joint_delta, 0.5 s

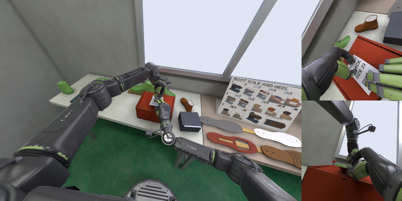R joints 38 22 -78 96 -69 -58 123, 540 38 149, 83 43 -35, 45 -13 88, 18, tips 13 28 124, 24 61 125, 6 61 125, -10 41 63, -22 40 57. L joints 81 10 -80 52 75 -70 8, 618 32 138, -22 15 -96, -79 55 27, 22, tips 15 -27 124, 23 -63 125, 6 -64 125, -10 -40 66, -21 -40 59. Torso joints 436. Base. Camera 104 11 609, 70 10 -70, 14 -99 0

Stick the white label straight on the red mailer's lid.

R484506487550504472464495t505505500i500499500m500500500r500499502l500499502 L496496498490500502495511t500500500i502485502m500493502r500500500l500500500 B500500500
